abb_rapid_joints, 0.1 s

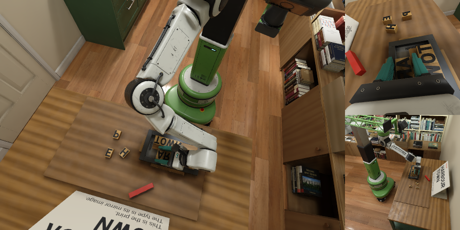R joints 7 75 -133 98 65 -107 1, 751 76 47, 21 -79 -57, -97 -25 0, 50. Torso joints 573. Base. Camera 862 155 794, -38 -16 -91, -49 87 6
MoveAbsJ [6.8,74.7,-132.7,98.3,65.1,-107.3,1.5], vmax, fine, tool0;
g_MoveTo 49.8;
Set_torso [573.2];
Set_base [0.0,0.0,0.0];

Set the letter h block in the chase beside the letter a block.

MoveAbsJ [7.2,75.3,-132.4,99.2,65.3,-107.8,1.6], vmax, fine, tool0;
g_MoveTo 55.8;
